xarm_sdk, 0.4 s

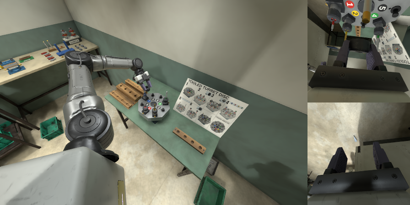R 322 -411 401, 0 0 -100, 62 -79 0, 61. L 274 628 245, 29 -57 -77, 89 45 0, 41. Base. Head 75 52. Camera 179 73 770, 16 60 -78, 97 -25 0
right.set_servo_cartesian([322.3, -411.1, 400.7, -180.0, -0.1, 38.0])
right.set_gripper_position(547)
left.set_servo_cartesian([274.3, 627.9, 245.4, -179.8, 40.1, 117.0])
left.set_gripper_position(368)
base.move(0.0, 0.0, 0.0)
head.move(75.3, 51.5)

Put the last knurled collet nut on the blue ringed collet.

right.set_servo_cartesian([322.4, -410.9, 400.7, -180.0, 0.0, 38.0])
left.set_servo_cartesian([256.4, 659.2, 238.9, -180.2, 39.8, 140.1])
left.set_gripper_position(11)
